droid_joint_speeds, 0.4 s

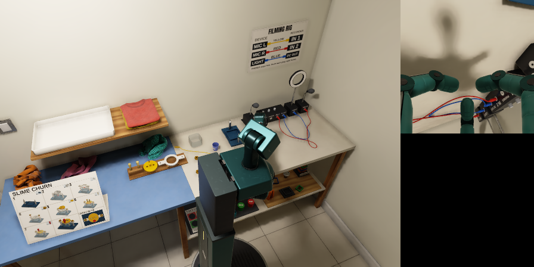R joints -60 64 42 -15 -112 -9, 450 540 868, 40 41 -82, 25 81 52, 26, tips 0 -21 136, 18 11 136, -19 11 136. Torso joints 537. Base. Camera -379 -639 2196, 22 70 -68, 95 -33 -2

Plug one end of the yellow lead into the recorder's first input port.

[-0.27, -0.20, 0.23, -1.08, -0.04, -1.12, 0.82, 0.000, 0.000, 0.000, 0.000, 0.000, 0.000, 0.000, 0.000, 0.000, 0.000, 0.000, 0.000, 0.000]
